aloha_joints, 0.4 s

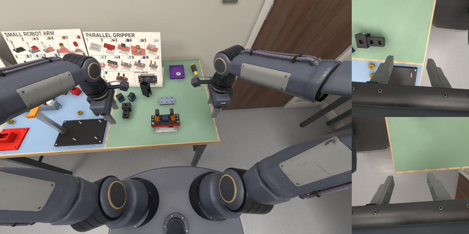R joints 7 9 26 112 -24 69 -61, 367 -178 197, 0 0 -100, 100 0 0, 60. L joints 13 6 24 112 -24 68 -69, 366 221 197, 0 0 -100, -100 0 0, 60. Torso joints 431. Base. Head -4 58. Camera 40 -5 671, 53 -4 -85, -7 -100 0
[0.224, 0.099, 0.411, 1.957, -0.414, 1.190, -1.206, 0.54, 0.124, 0.157, 0.452, 1.951, -0.427, 1.201, -1.061, 0.55, 0.431, 0.000, 0.000, 0.000, -0.071, 1.014]

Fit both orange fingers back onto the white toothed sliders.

done
